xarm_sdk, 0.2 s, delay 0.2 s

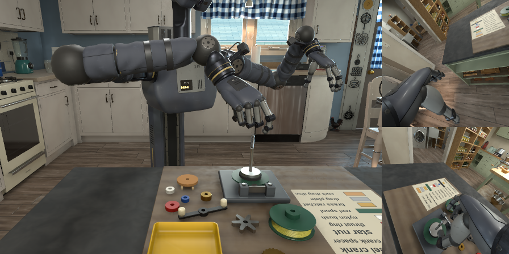R 552 -80 164, -1 29 -96, 100 3 0, 37, tips 15 11 113, 15 83 114, 7 43 74, -10 40 66, -22 39 59. L 378 425 212, 0 0 -100, -100 0 0, 96, tips 15 12 123, 21 -106 124, 4 -106 125, -13 -107 122, -28 -104 102. Base. Camera 989 -514 344, -83 49 -28, 51 86 0
right.set_servo_cartesian([552.0, -79.5, 164.4, 179.8, -16.9, 91.6])
right.set_gripper_position(330)
right.move_thumb(15.3, 10.7, 112.9)
right.move_index(15.2, 82.9, 114.3)
right.move_middle(6.6, 43.3, 74.1)
right.move_ring(-9.8, 40.2, 65.8)
right.move_little(-21.6, 38.7, 59.0)
left.set_servo_cartesian([377.6, 425.2, 211.7, 180.0, 0.0, -90.0])
left.set_gripper_position(850)
left.move_thumb(15.0, 12.0, 123.1)
left.move_index(21.1, -105.7, 124.2)
left.move_middle(4.0, -106.2, 125.3)
left.move_ring(-12.5, -106.9, 121.5)
left.move_little(-28.1, -104.4, 102.2)
base.move(0.0, 0.0, 0.0)

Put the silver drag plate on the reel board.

right.set_servo_cartesian([552.6, -79.6, 142.0, 179.9, -16.9, 91.6])
right.set_gripper_position(332)
right.move_thumb(15.5, 10.5, 112.7)
right.move_index(15.3, 83.2, 113.8)
right.move_middle(6.6, 43.5, 73.4)
right.move_ring(-9.9, 40.1, 65.8)
right.move_little(-21.1, 38.6, 58.2)
left.set_servo_cartesian([377.7, 425.2, 211.5, 180.0, 0.0, -90.0])
base.move(0.1, 0.0, 0.0)
